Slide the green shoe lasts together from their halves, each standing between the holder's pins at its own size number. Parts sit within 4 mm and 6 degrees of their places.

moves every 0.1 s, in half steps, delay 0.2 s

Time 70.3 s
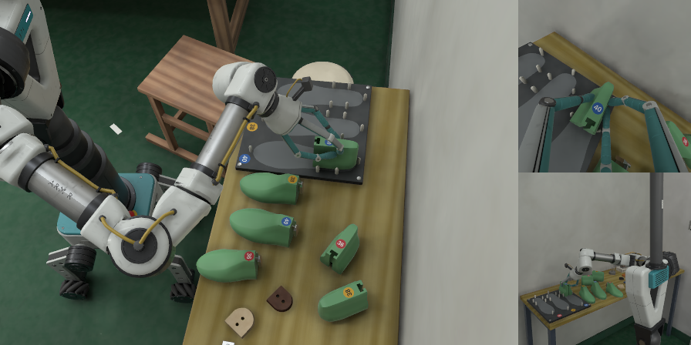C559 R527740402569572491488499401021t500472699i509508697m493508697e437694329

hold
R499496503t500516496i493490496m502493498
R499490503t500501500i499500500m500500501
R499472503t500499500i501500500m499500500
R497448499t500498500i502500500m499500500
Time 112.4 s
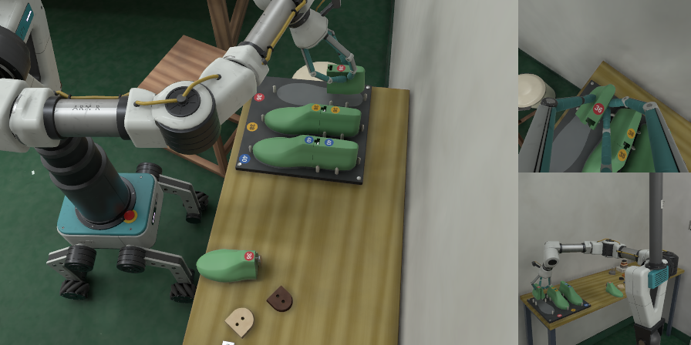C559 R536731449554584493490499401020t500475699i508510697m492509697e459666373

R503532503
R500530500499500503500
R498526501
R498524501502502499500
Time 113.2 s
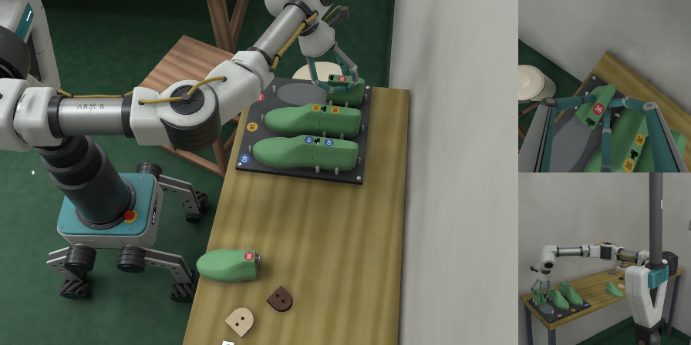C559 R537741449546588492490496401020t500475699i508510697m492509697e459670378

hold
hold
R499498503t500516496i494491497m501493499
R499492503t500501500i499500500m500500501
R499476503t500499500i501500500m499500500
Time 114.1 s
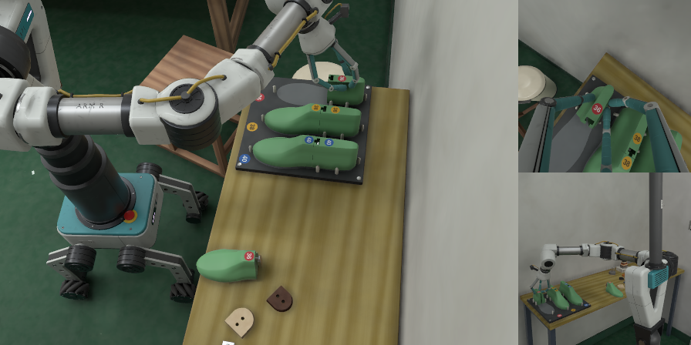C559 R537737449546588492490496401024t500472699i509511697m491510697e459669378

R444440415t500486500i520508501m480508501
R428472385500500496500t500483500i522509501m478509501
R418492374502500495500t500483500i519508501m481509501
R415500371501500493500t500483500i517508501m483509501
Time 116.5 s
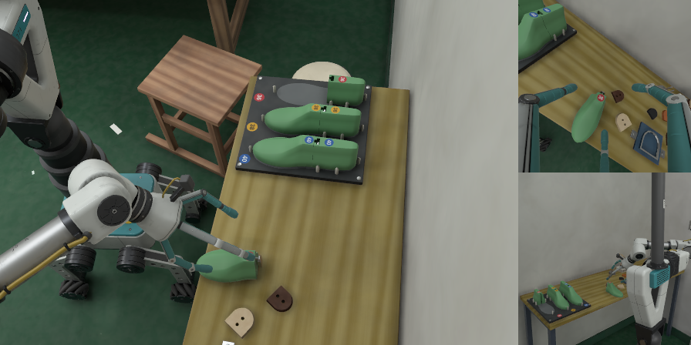C559 R469727339563577495492500400121t500433699i558533700m442533700e359662285

hold
hold
R503514503t500503500i498499500m502499500
R507534501t500509500i493496500m507496500
R512558502t500512500i490494500m510494500
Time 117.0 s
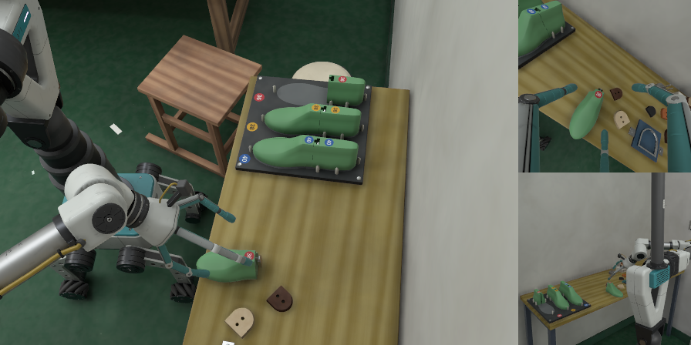C559 R469727338563578495492500400121t500433699i558533700m442533700e355662285

R515574500t500512500i490494500m510494500
R515574500t500512500i489494500m510494500
R513566501t500512500i489494500m510494500
R509548501t500512500i490494500m510494500
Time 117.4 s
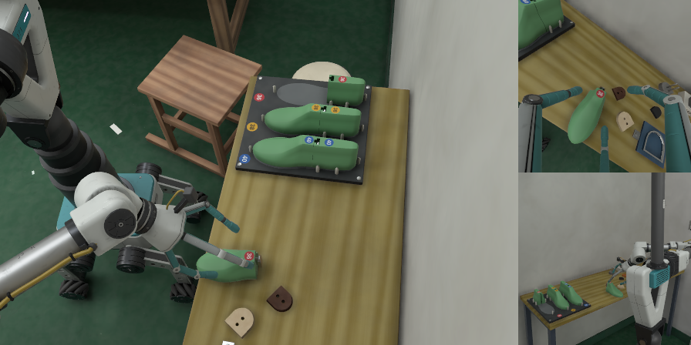C559 R470735338563578495492500400097t500446699i548528699m452528700e359662285

R505532502t500512500i490494500m510494500
R503518503t500512500i490494500m511494500
R500506506t500512500i490494500m511494500
Rt500499500i490494500m511494500
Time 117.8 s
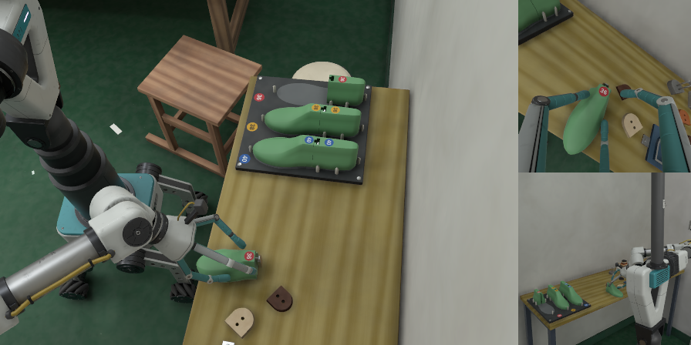C559 R473744337563578495492500400066t500462699i535520699m465520700e363664285

R500498504i489494500m510492500
R500500504i490494500m505494500
R500498506i489494500m498499499
Rt500512498i490494496m511491496
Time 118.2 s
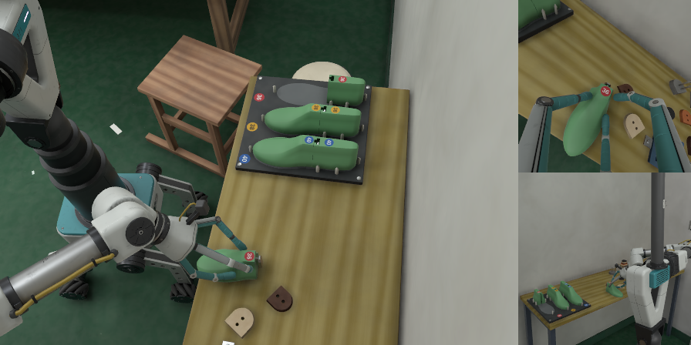C559 R473746338563578495492500400045t500465700i521512700m477516700e364664285

R498496505t500523494i480489490m525483490
Rt500532491i472484484m536477484
Rt500531491i475482486m522480489
Rt500532490i476478486m514481492
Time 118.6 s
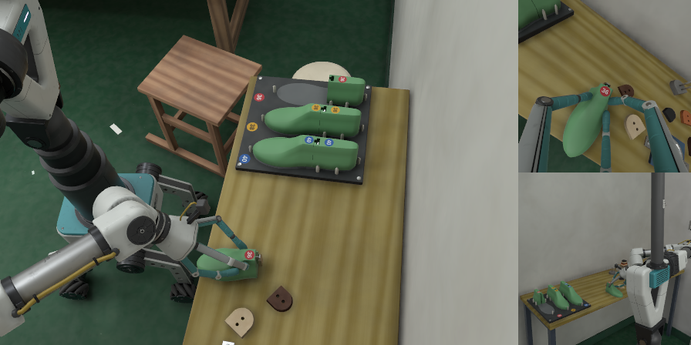C559 R473746338563578495492500400026t500468699i509507697m489511697e364664285

Ri478477486m513481492
Rt500531491i479476487
hold
Ri481475487m513481492
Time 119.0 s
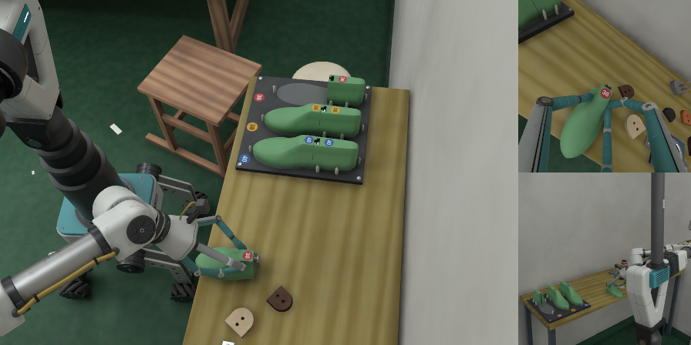C559 R473746338563578495492500400020t500470698i505508696m496509695e364664285

hold
R499486503i482474487m512481493
R499466503
R501432508i483473486m511482493
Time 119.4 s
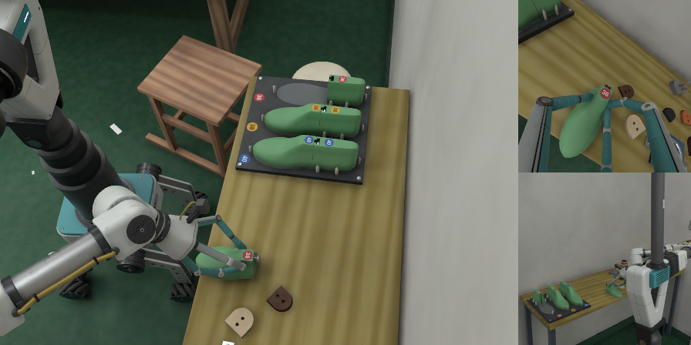C559 R473745338563578495492500400020t500469698i505507696m495509695e364664285

R503396518499500503500
R514380544i485472487
R528382582500500506500t501532490m512483493
R540410615500498506500t501532490i486471487m511483493e642492518
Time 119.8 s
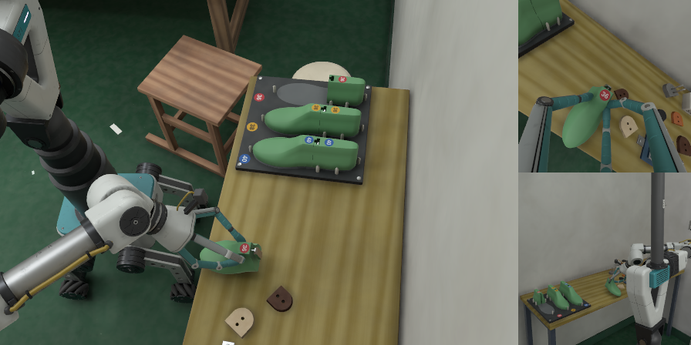C559 R474735340562578494492500400020t500469699i504507696m494508696e363663285

R550442639499500509500t501532490m510484494e684488535
R552468649499500507500e695484554
R555480655499500507500t501533490i487470487m509484494e698486577
R554486658499500507500e686488591
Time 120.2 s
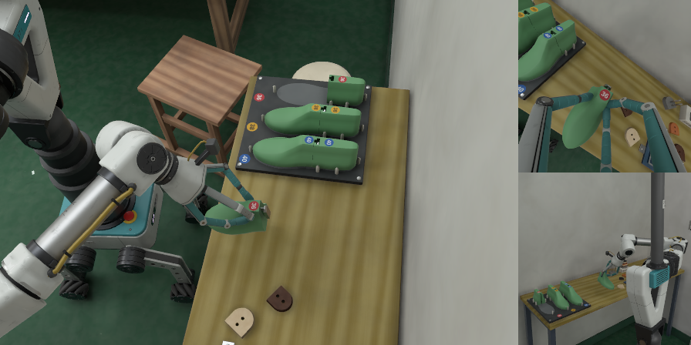C559 R480721357559581495492499400020t500469698i504506696m494508696e384662287

R555486657499500507500e673488605
R555486657500500506500m508483494e656490617
R555484655500500506500e638492622
R555486655500500506500e624492630
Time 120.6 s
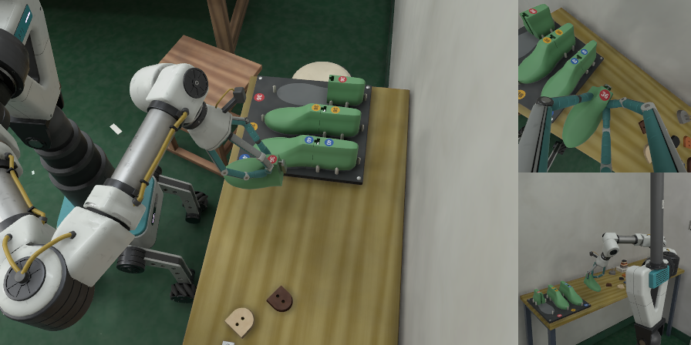C559 R490720383555583494492498400020t500469699i504506696m494508697e417660302

R555486655501500508500e610492636
R555486655501500508500
R553484656500500506500t501533490i487471488m507483495
R553486656500500506500
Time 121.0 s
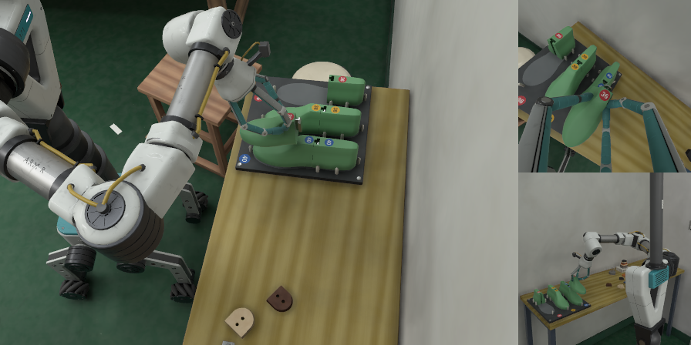C559 R499718408551586493492497400020t500468699i503506696m493508697e440658324

R553486656500500506500
R553490651500500506500
R551496646
R541510617501500502500t501533489m507482494
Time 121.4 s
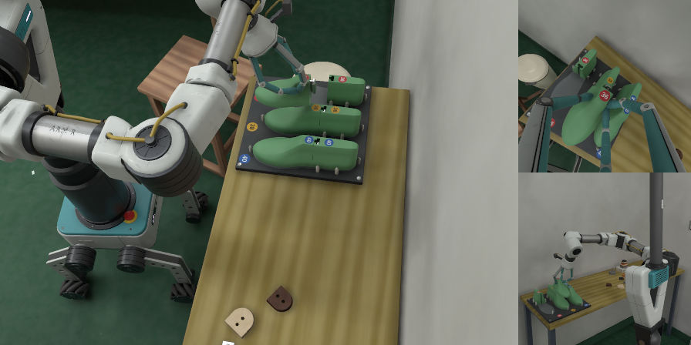C559 R508717433547588493491497400020t500468699i503506696m492508697e453656349

R526528576
R511534537
Rt500533491i480484487m526483485
hold
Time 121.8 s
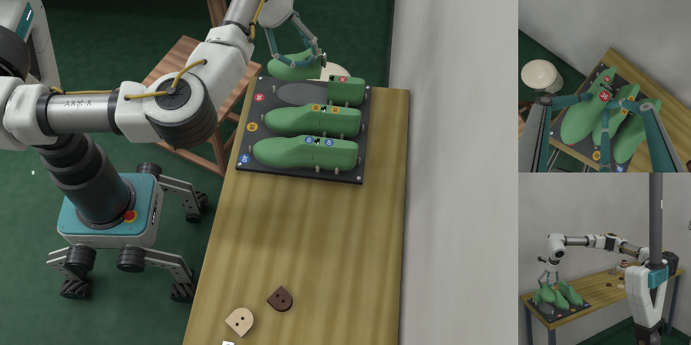C559 R515720452546589492491496400020t500467698i502505696m491506697e458657370

R496498502
hold
Rt500530491m524479485
hold
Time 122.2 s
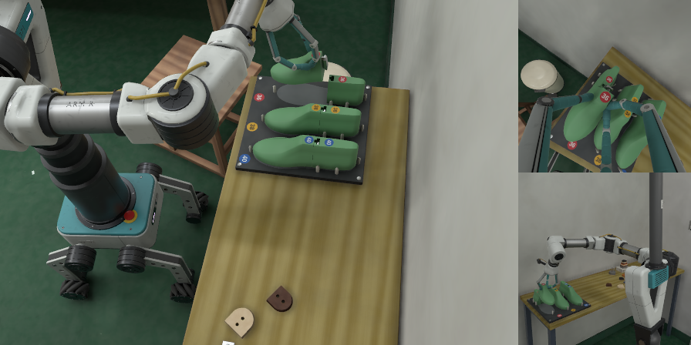C559 R515722452546588493491497400020t500470698i501508695m493509697e458659371

hold
R503504503499500509500
R508512503499500518500
R515518505497500523500
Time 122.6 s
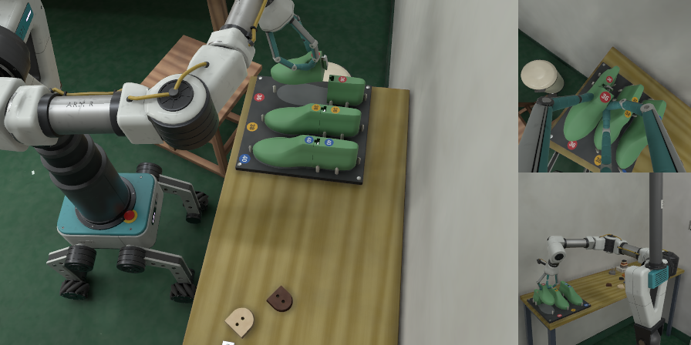C559 R515722452546588493491497400020t500469698i501508695m493509697e458659371

R515518505497500523500m523478485
R518512501
R517508499
R516510497501500502500
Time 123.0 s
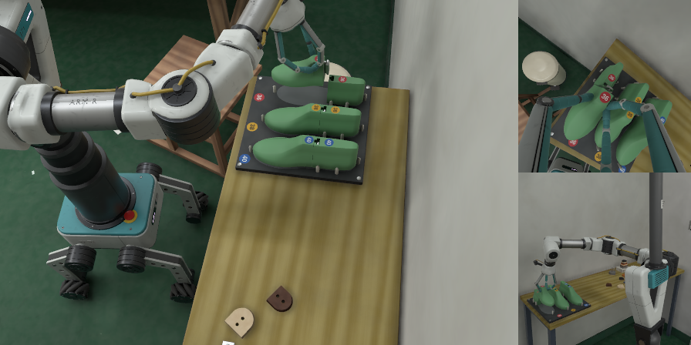C559 R517726452535593491492494401020t500469698i501508695m493508697e459661375

R514514498
R512516497502500504500m523477485
R511518495502500506500
R512518493501500508500
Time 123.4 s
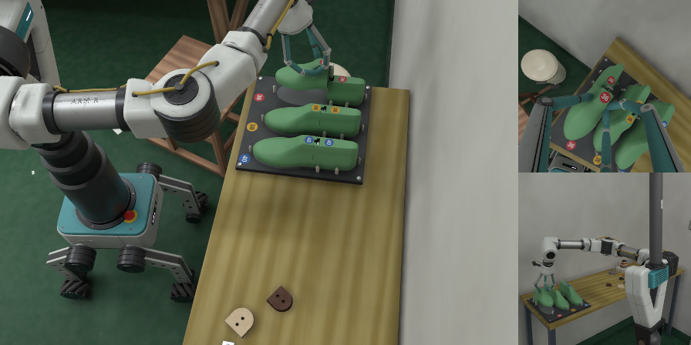C559 R520729452533594491492494401020t500469698i501508695m493508697e459662377

R514524492501500508500i481483488m523477485
R514532492
R514540492t500531491i483483489m525482486
R511550491
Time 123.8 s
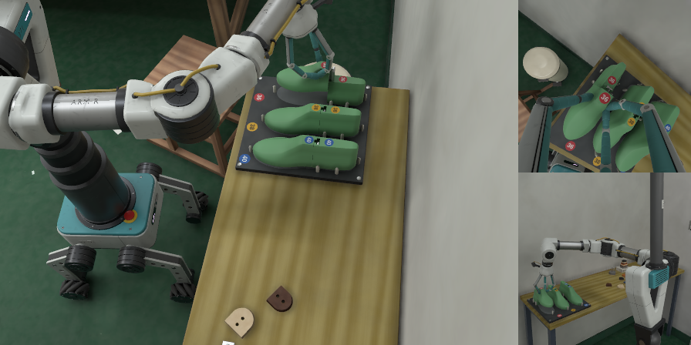C559 R521731451529595493493495400020t500469698i499507694m492508697e459664377

R511556491
R511556491
R511552489
R509552490497500499500
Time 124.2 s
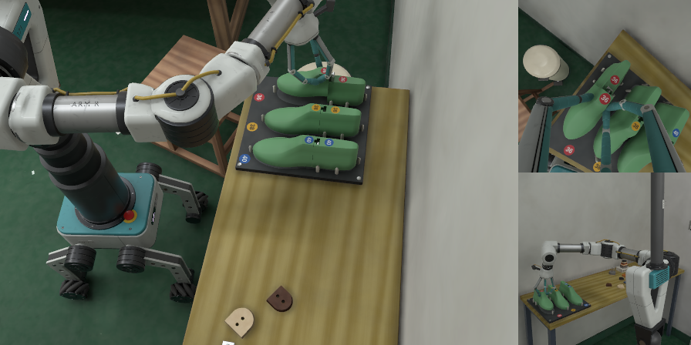C559 R521736451528596494494496400020t500470698i499508694m492509697e459667377

R508552488
R508552488
R508546488498500501500
R508544488
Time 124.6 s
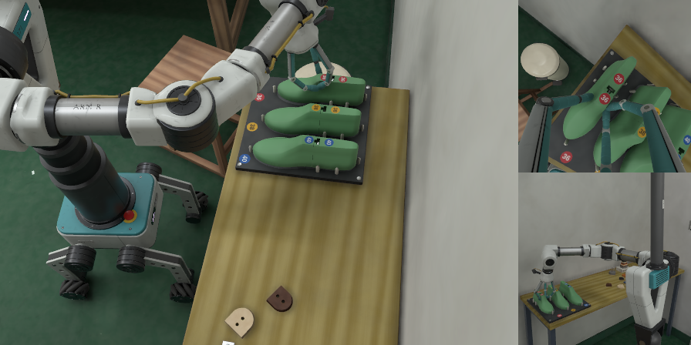C559 R521742451529596495495496400020t500469698i499508694m493508696e458670377

hold
hold
hold
R504528490
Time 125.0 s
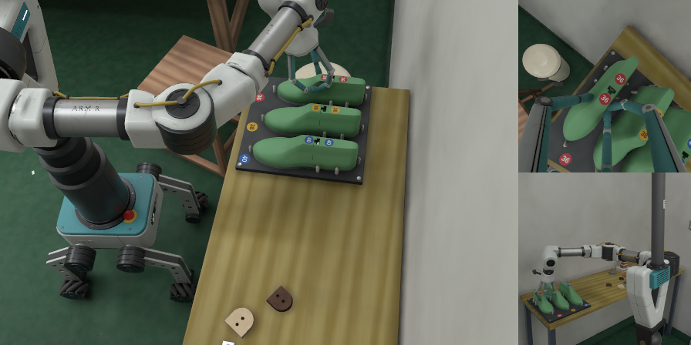C559 R521743452529596496495498400021t500470697i500509694m494510696e458671376

R501516493
R496502495494500500500
R493490499
R491484499494498500500
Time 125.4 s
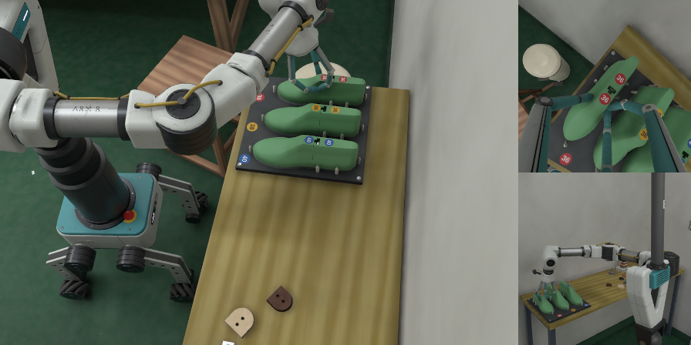C559 R521743452529596496495497400021t500470697i500510694m494510696e458671376

R491482499
R494486500
R494494502
R496504502
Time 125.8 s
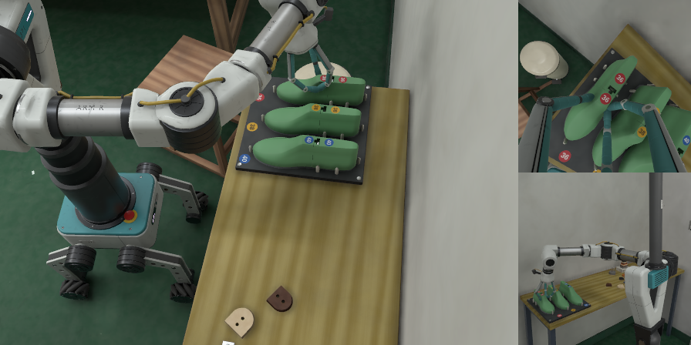C559 R521742451528596494496495400021t500471698i501510694m494510697e459670376

R496508502
R496506502
Rm524480486
hold
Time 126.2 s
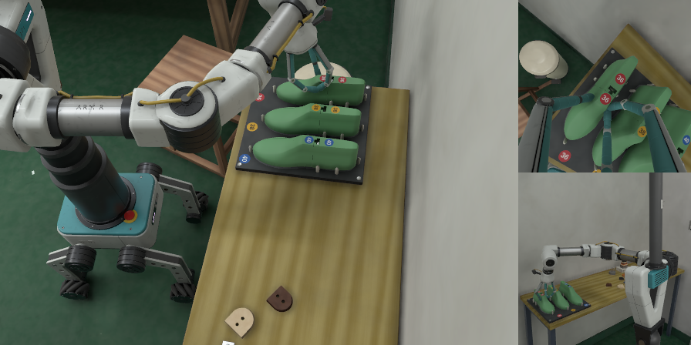C559 R521742451529596494496494400021t500471698i501510694m494510697e459669376

hold
R498500501t500524494i485486492m518483490
R496492502t500505499i508499501m496497499
R496472502t500482501i535515505m468512503
R496446502t500474501i541518505m460517503
R491408504t500475501i540517502m463517501
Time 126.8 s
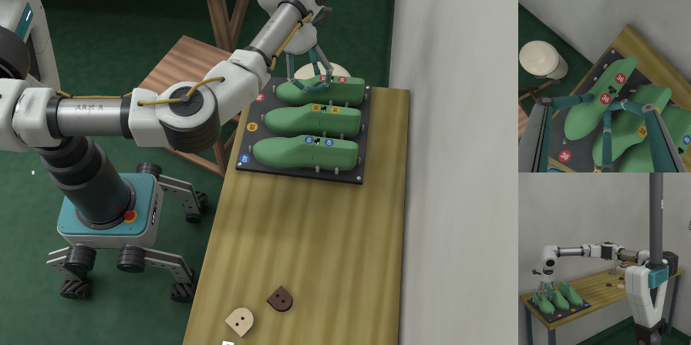C559 R520742451529596494496494400022t500470698i502510695m493510697e459669377

R479382507t500490501i518506500m485508500
R451374512i506501500m496502500
R424384515t500502500
R419412515m501499500
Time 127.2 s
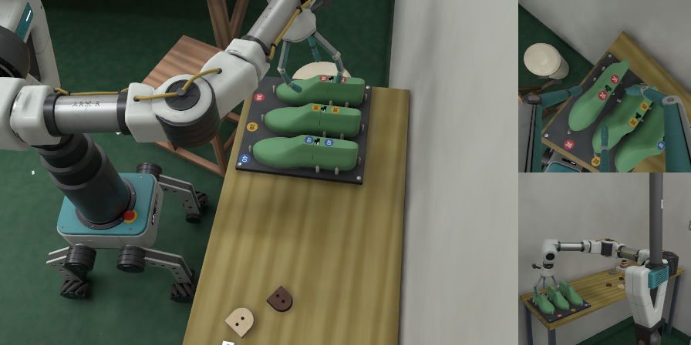C559 R519730451529596494496495400100t500443699i549529699m451528699e459663376

R432440514
R458466509
hold
hold
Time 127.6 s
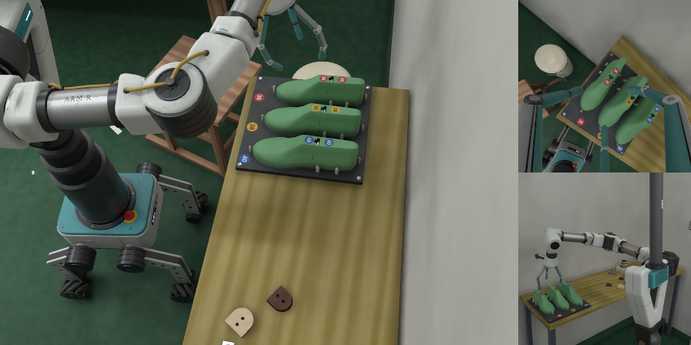C559 R508714453529595494496495400098t500445699i548528700m452528700e458655374

hold
hold
hold
hold
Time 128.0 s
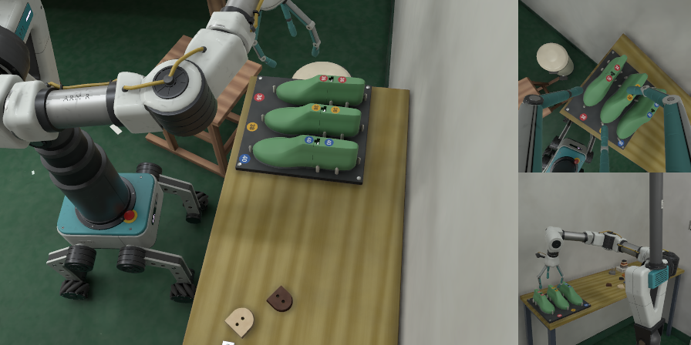C559 R506712454529596494496495400098t500445699i548528700m452528700e458654374

hold
hold
hold
hold
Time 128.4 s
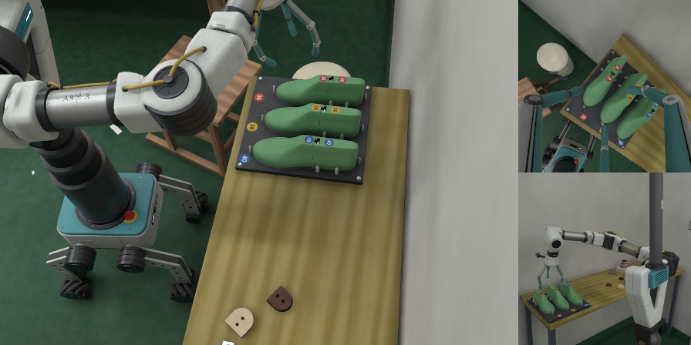C559 R506712454528596494496494400098t500445699i548528700m452528700e458654374

hold
hold
hold
hold
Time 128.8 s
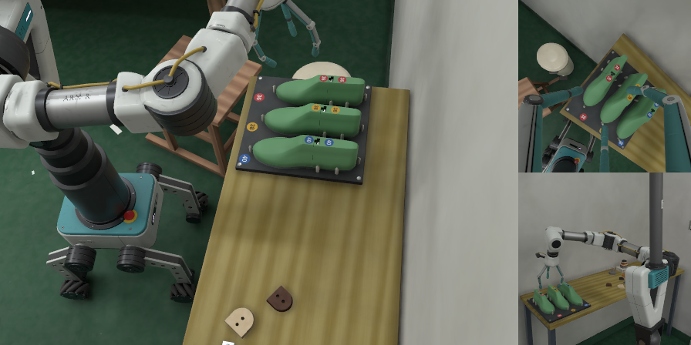C559 R506712454528596494496494400098t500445699i548528700m452528700e458654374

done
